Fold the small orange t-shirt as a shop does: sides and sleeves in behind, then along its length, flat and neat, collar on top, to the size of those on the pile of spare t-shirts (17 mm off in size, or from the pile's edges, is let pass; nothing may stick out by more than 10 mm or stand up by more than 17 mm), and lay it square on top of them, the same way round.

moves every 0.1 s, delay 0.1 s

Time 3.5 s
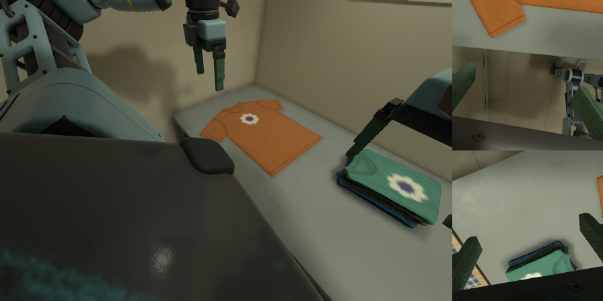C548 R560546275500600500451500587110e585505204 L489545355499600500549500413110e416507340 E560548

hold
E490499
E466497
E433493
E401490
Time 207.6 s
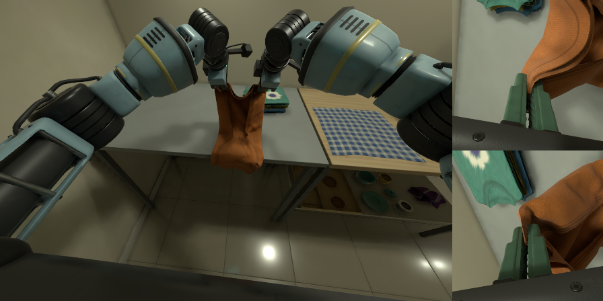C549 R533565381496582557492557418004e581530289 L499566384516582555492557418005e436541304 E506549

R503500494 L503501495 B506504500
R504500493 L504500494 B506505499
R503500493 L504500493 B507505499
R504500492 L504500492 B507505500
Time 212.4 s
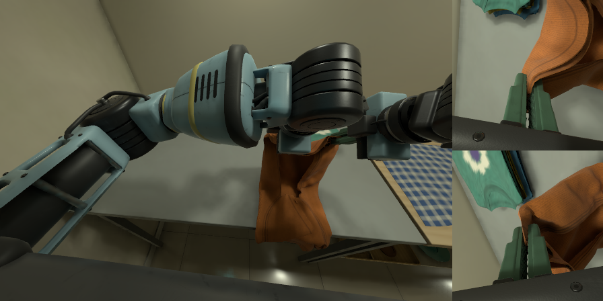C549 R569565315496582557492557418004e637532245 L536566318516582555492557418005e456544301 E506549

R507500490 L506500490 B509507500
R505500490 L505500490 B509506500
R504500491 L505500490 B509506500
R505500492 L505500492 B509506499
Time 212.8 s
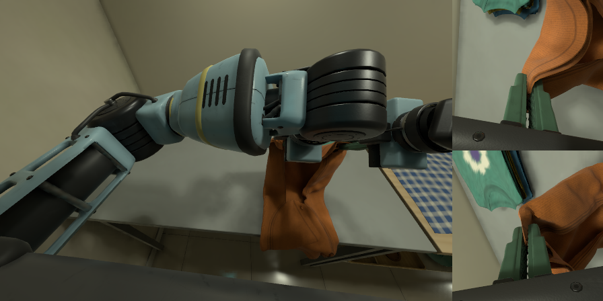C549 R572565310496582557492557418004e639532241 L539566314516582555492557418005e459544301 E506549

R505500492 L505500492 B508506499
R505500492 L504500492 B507505500
R504500492 L504500492 B506504500
R504500493 L504500493 B506504500
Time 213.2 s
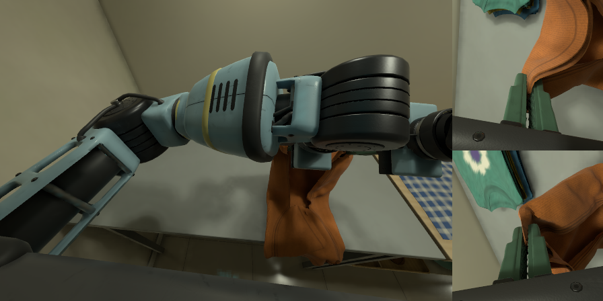C549 R574565307496582557493557418004e641533236 L541566310515582555492557418005e462544300 E506549

R504500494 L504500494 B506504500
R502500495 L503500495 B505504500
R502500495 L502500495 B505503500
R503500495 L502500495 B504503500
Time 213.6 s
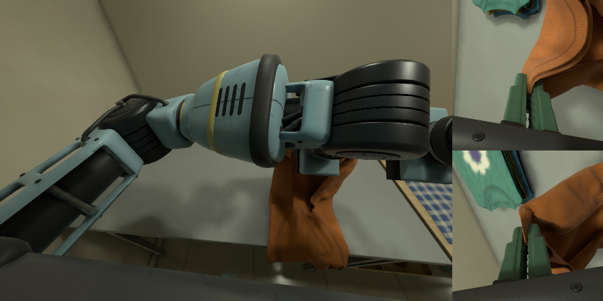C549 R575565304496582557493556418004e642533234 L542566308515582555492557418005e464544299 E506549

R503500497 L502500496 B503502500
R501500497 L501500497 B503502500
R501500497 L501500497
B502501500
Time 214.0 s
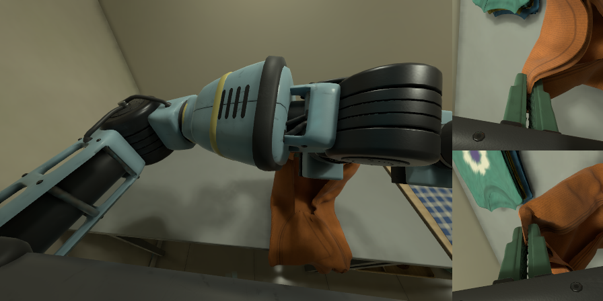C549 R576565303496582557492556418004e643534232 L543566306515582555492557418005e465544299 E506549

R501500499 L501500499
hold
hold
hold
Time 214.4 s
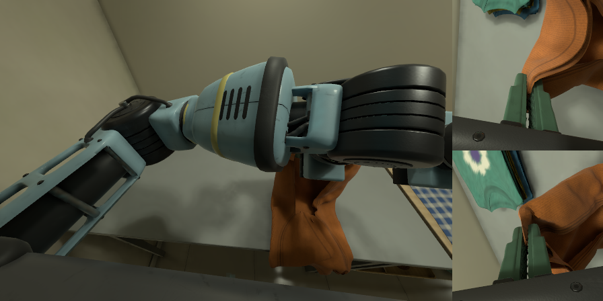C549 R576565302496582557492556418004e643534231 L543566306515582555492556418005e465544299 E506549

hold
hold
R499499504498499500500 L498499503499499500500
R498498508497498500500 L497498506497498500500e495492502
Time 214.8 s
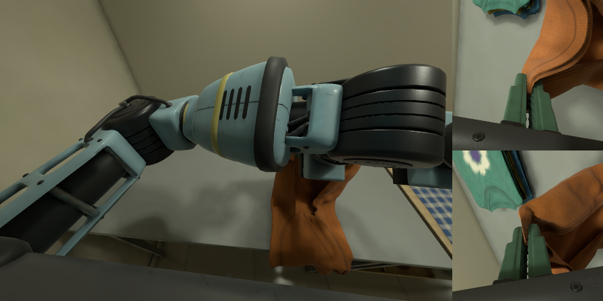C549 R576565302496582557492556418004e643534231 L543566306515582555492557418005e465544299 E506549

R497496513496498500500 L495497510495497500500e492486503
R496495517494497500500 L493496513494497500500e490483503
R494495521493495500500 L491494515494496500500e489483503
R493495524493494500500 L490494516493494499500e487483503
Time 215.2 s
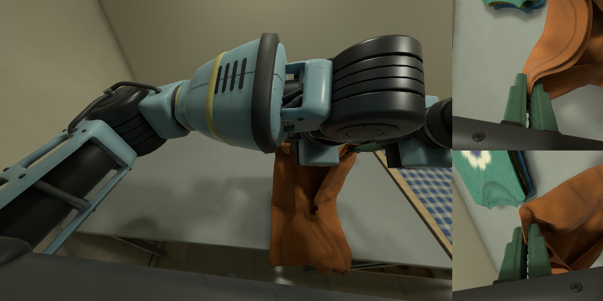C549 R575564309493586550496550413004e640532237 L540565311513586550496551414005e462539300 E506549

R492495526493493500500 L490495517492493499500e488481502
R491494526494493499500 L490494516492492499500e489482501
R491495525495492499500 L489494515493492499500e490485501
R491495525495491499500 L489495514493492499500e492490501
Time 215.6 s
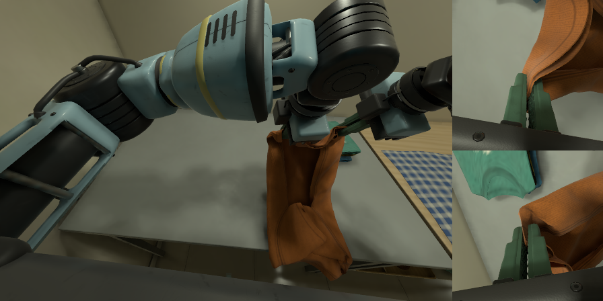C549 R571561320489591540506541409004e635530249 L536562317509591541506541409005e457531301 E506549

R490496526496491499500 L490496513493490499500e494492501
R489496527496490499500e492495512 L491496513493489498500e495489499
R488498526496489500500e481497523 L491497513494489498500e495492500
R487497525497489499500 L490497512494489499500
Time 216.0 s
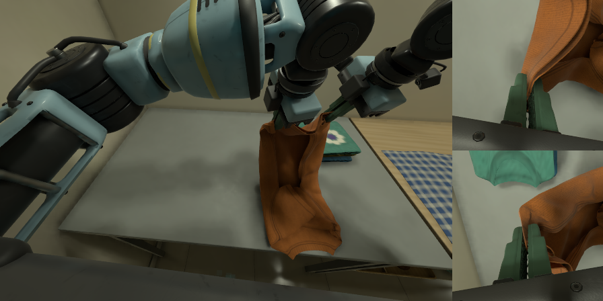C549 R567559331484594532520534408004e628527259 L531560323506594532521531407005e454526301 E506549

R486497525498489499500 L489497510494488499500
R486499523498488499500 L489499509494488498500
R484499520498488499500 L489498507495488498500
R483499519499489498500 L488499504495489498500e492496501
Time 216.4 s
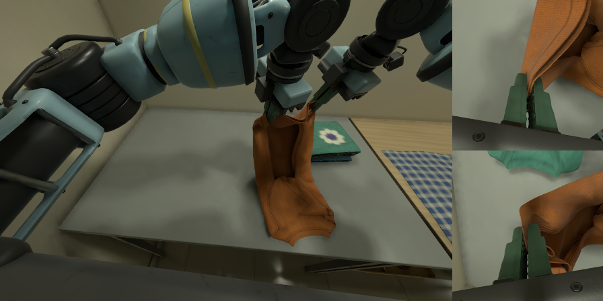C549 R561558340481595525535531411004e618527269 L527560327503597526536523409005e453526301 E506549

R482500518500489498500 L487501503495489498500e488492500
R480501517501489498500 L487502502496488497500e487495501
R479504515500489497500 L486503502496488497500e486502502
R478501515500489497500 L486500502496488497500
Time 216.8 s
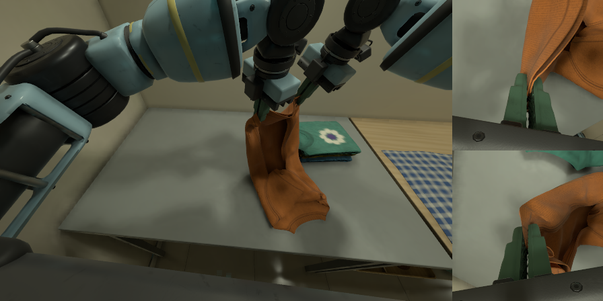C549 R552559349479596520552528419004e608526277 L521560329502598519554515417005e448524301 E506549

R476504514501489497500 L486504502496488498500
R476505513501489497500 L486506502496489498500
R479504511501490497500 L487505502497490498500
R481504508501492498500 L488504501498491498500
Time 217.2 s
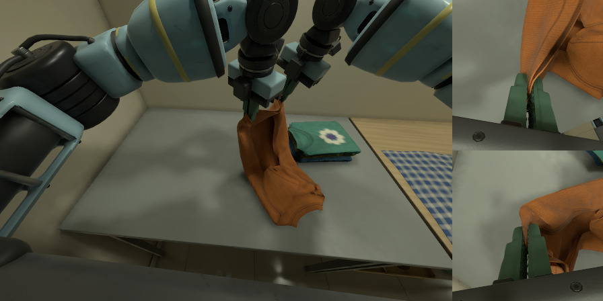C549 R542560355481597517566526429004e596526283 L515562330503599514567508427005e442526302 E506549

R485504505501494498500 L492503500499493498500
R490503503501496499500 L495502501499495499500
R495501502 L497501501
R498500501500499500500
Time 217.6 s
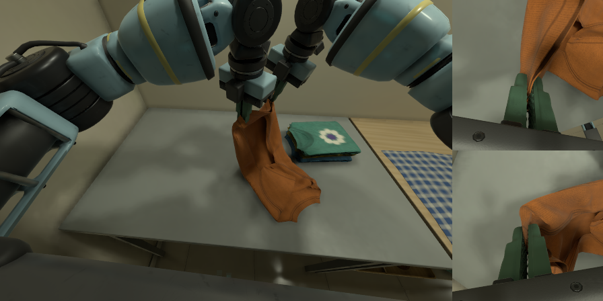C549 R536562357481597517572525435004e589527286 L512563330504599512574505433004e438528303 E506549

R500500500
hold
hold
hold
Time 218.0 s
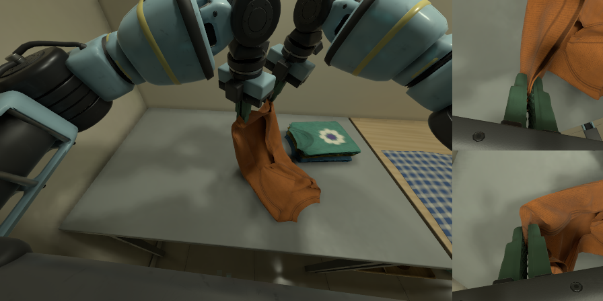C549 R536562357481597517572525435004e588527286 L511563330504599512574505433004e438528303 E506549

hold
L500500499
hold
hold
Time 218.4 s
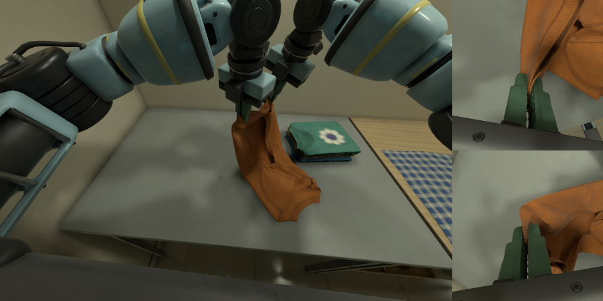C549 R536562357481597517572525435004e588527286 L512563330504599512574505433004e438528303 E506549

hold
L501500500
R502500498 L502500499 B501499502
R504500497500501500500e506496497 L503500497 B502498505
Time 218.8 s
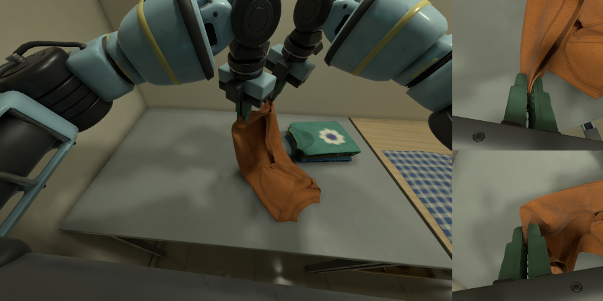C549 R536562357481597517572525435004e588527286 L512563330504599512574505433004e438528303 E506549

R506500496500502500500 L505500496500501500500 B503497508
R508500494500502500500 L506501496500502500500 B504496510
R510500492500502500500 L507501495500503499500 B505495513
R511500491500502500500 L508500493500503499500 B506494515
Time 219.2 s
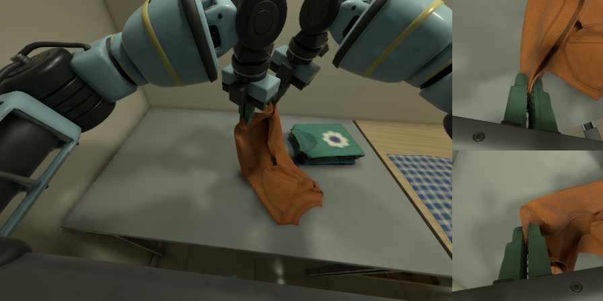C549 R539562355482597517570525433004e592526284 L514563328504599512573505431004e440528303 E506549

R512500489500503500500 L509500492500503500500 B506493517
R513500488499504500500 L509500492500504500500 B507493518
R513500487499504500500 L510500491500504500500 B507493520
R513500486500504500500 L510500490499504500500 B508492521
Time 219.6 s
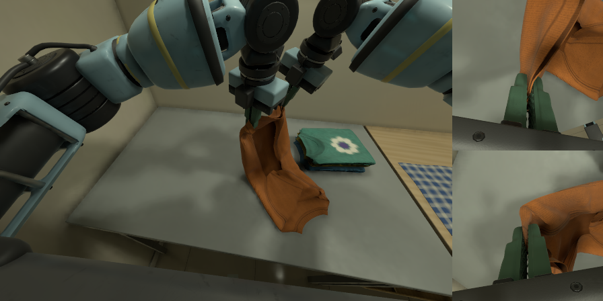C549 R544562350483597518566525429004e599527281 L518563325505599512568505427004e442528303 E506549

R514500485500504500500 L510500489499504500500 B508491522
R516500484500505500500 L511500489500504500500 B509491523
R515500484500505500500 L512500488500505500500 B509491523
R514500484500504500500 L511500488500505500500 B509491523
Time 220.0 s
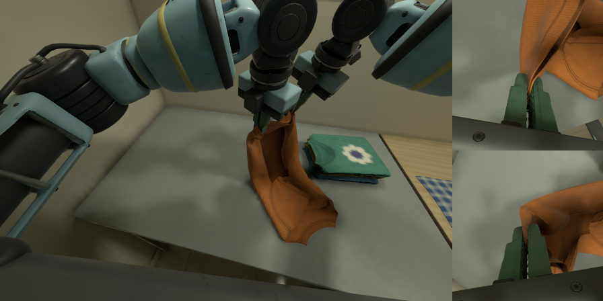C549 R550562344484597519562525426004e607527277 L522563321506599511564505423004e445528303 E506549

R514500484499504500500e517499487 L510500489500504500500 B509491523
R514500484499504500500e516496486 L509500488500504500500 B508492522
R512500484500504500500e515498487 L509500489500504500500e506497499 B508492521
R511500484500504500500 L508500489500504500500 B508492520
